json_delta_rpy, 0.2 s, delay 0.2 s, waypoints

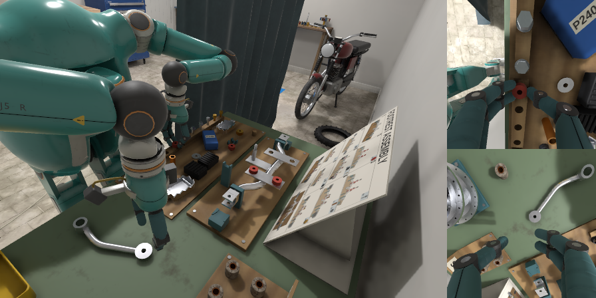R 521 -173 968, 0 1 -100, -90 44 1, 43, tips 0 -31 146, 12 29 146, -12 29 147. L 271 163 874, 0 0 -100, 100 0 0, 16, tips 0 16 145, 12 -17 147, -12 -17 147. Base. Camera 748 -351 1346, -40 71 -57, 83 54 9

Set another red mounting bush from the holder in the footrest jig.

{"right": {"position": {"x": -0.5, "y": 0.0, "z": -0.6}, "rotation": {"roll": 0.4, "pitch": -0.3, "yaw": 0.0}, "thumb": {"thumb_x": 0.0, "thumb_y": 0.0, "thumb_z": 0.1}, "index": {"index_x": 0.0, "index_y": -0.2, "index_z": 0.0}, "middle": {"middle_x": 0.0, "middle_y": -1.1, "middle_z": -0.2}}, "left": {"position": {"x": 8.4, "y": 5.5, "z": 50.0}, "grip": 0.01, "thumb": {"thumb_x": 0.0, "thumb_y": -13.2, "thumb_z": -4.5}, "index": {"index_x": 0.0, "index_y": 9.5, "index_z": -3.0}, "middle": {"middle_x": 0.0, "middle_y": 12.4, "middle_z": -4.0}}, "base": {"forward": -0.3, "left": 0.2, "turn_left": 0.0}}
